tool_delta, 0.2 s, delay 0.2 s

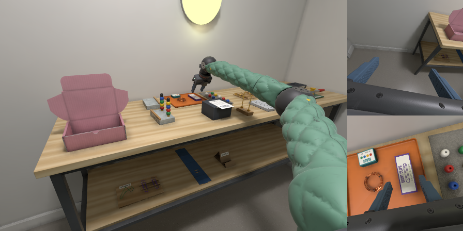R 160 314 1087, -20 86 47, 92 0 40, 59. L -646 153 -30, -20 58 79, 97 1 24, 110. Base. Head -33 24. Camera 388, 0 42 91, 100 0 0

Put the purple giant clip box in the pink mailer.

R500499548500500500500 L500500499500500500500 B500500500
